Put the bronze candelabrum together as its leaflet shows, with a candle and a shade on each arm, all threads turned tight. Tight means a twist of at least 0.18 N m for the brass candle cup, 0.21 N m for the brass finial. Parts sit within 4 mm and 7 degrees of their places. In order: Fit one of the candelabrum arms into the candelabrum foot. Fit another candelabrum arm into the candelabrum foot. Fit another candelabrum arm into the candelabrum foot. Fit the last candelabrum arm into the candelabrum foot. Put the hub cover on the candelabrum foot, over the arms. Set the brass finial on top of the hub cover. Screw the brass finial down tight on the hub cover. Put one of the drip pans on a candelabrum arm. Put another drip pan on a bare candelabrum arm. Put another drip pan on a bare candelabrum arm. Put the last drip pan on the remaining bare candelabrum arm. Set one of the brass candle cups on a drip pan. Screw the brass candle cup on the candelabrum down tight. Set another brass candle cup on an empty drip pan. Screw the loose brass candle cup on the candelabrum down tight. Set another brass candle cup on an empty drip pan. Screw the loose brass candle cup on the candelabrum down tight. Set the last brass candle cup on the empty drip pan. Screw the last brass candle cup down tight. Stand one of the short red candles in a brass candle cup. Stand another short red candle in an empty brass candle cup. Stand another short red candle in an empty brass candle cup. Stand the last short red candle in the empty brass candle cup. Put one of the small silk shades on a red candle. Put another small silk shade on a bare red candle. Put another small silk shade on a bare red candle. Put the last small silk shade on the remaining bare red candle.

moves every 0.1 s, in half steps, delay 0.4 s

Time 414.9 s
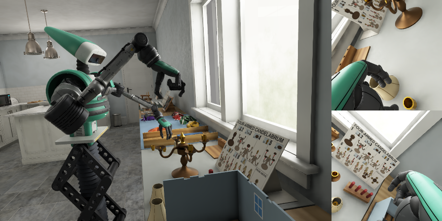C509 R503520449500600500598500522040t515509617i515585618m506543574r490540566l478539559e424524407 L490612620500600500428500569042t515482624i523425626m506424626r490460566l479461560e405520657

hold
hold
hold
L500512500
L501528502
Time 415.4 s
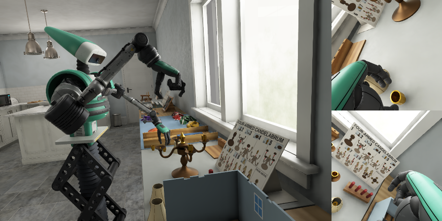C509 R503520449500600500598500522040t515509617i515585618m506543574r490540566l478539559e424524407 L488620621500600500427500569042t515482624i523425626m506424626r490460566l479461560e407522656

L500532500
L501528502
L500522500
L500516500
L500510500
hold
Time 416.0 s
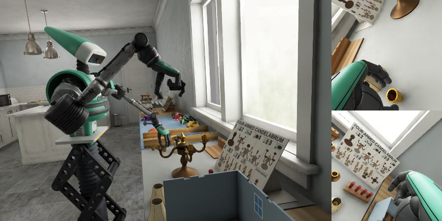C509 R503520449500600500598500522040t515509617i515585618m506543574r490540566l478539559e424524407 L488625621500600500427500569042t515482624i523425626m506424626r490460566l479461560e409525655

hold
L500498500t500497500i500503500m500503500
Lt500492500i500509500m500509500
Lt500497500i500503500m500503500
Lt500494499i500503499m500503499r500500499l500500499
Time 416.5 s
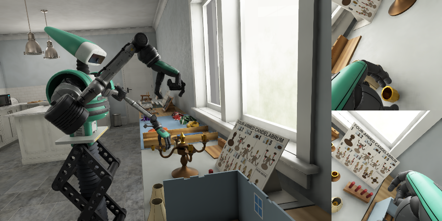C509 R503520449500600500598500522040t515509617i515585618m506543574r490540566l478539559e424524407 L488628621500600500427500569042t515482624i523425626m506424626r490460566l479461560e410527655

Lt499499500i500503500m500503500r500501500l501500500
Lt499497500i500505500m500505500r500500501
Lt500497500i500504500m500505500r500500501
Lt500496500
Lt500497499m500501499r500500499
Lt501493499i499504499m500503499r500500497l500500498
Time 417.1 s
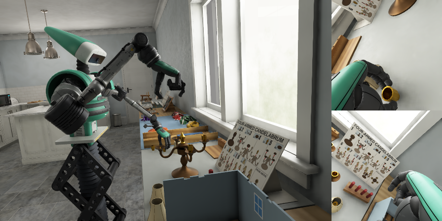C509 R503520449500600500598500522040t515509617i515585618m506543574r490540566l478539559e424524407 L488628621500600500427500569028t515475624i524433625m506432625r490460566l479461559e410527655

Lt501489497i499506498m500505498l500500497
Lt501489497i499507498r500500497
Lt501488497i499508498m500506498r500500497l501500497
Lr500500497
Lr500500497l500500498
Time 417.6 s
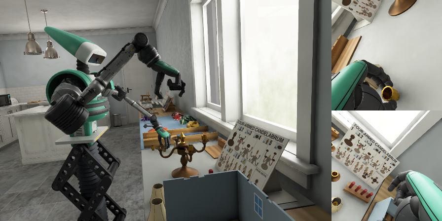C509 R503520449500600500598500522040t515509617i515585618m506543574r490540566l478539559e424524407 L488628621500600500427500569022t515473624i523435625m506436625r490460564l479461558e410527655

Lr500500497l500500498
hold
L500496500t500489497i499506498r500499498l500499498
L500482500
L500464500
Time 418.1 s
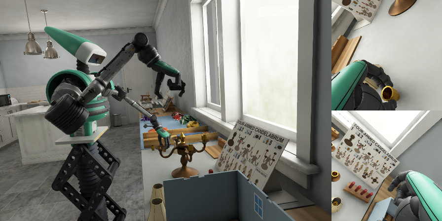C509 R503520449500600500598500522040t515509617i515585618m506543574r490540566l478539559e424524407 L488628621500600500427500569021t515473624i523436625m506436625r490460560l479461554e410527655

L501456494r499499498l500499499
L503454486
L509452473500502500500t501487497i499507499r500499499l500499499
L512450461500504500500r500498499
L519444442498508501500i499507498e512490500
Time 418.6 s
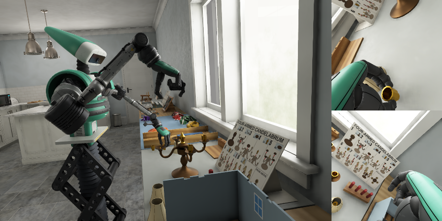C509 R503520449500600500598500522040t515509617i515585618m506543574r490540566l478539559e424524407 L488622621500600500427500569022t515473624i523436625m506436625r490459557l479460552e408524656

L524434427498510501500t501488497e522488497
L528428415500508500500t501490497i499506498m500505498e532492494
L529428409500508500500t501490498m500504499e535500491
L529432406498510501500i500505499
L529434406498514501500
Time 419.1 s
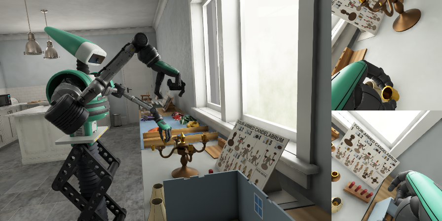C509 R503520449500600500598500522040t515509617i515585618m506543574r490540566l478539559e424524407 L492608609500600500431500572021t515473624i523436625m506436625r490457556l478458551e409520656

L529434406498514501500
L529436406498512501500t501491498
L531436405500510500500t501493498
L531436408500510500500i499505499m500503499
L527440413500510500500t501494499i499504499r500500501
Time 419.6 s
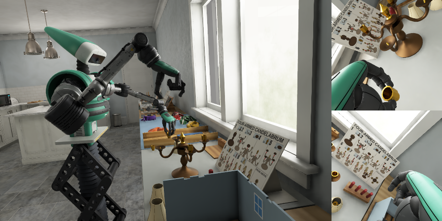C509 R503520449500600500598500522040t515509617i515585618m506543574r490540566l478539559e424524407 L500591585499600500438500579022t515472624i524436626m506436626r490457556l478458551e421521652

L524450424500508500500l500500501e560490460
L520468439500506500500t501493499e547490466
L514488455500506500500
L506510477
L503522493
